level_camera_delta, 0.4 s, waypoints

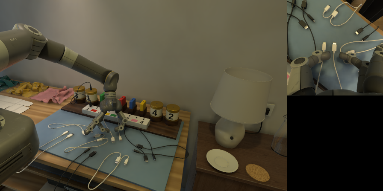R -141 578 727, 9 85 -53, -95 -8 -29, 22, tips 0 -24 157, 30 122 159, 0 21 160, -30 125 157. Base. Camera 627, 2 45 89, 100 -4 0

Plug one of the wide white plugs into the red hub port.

R502531491500492500499t500500501i500503497m500500500r500500500 B500500500
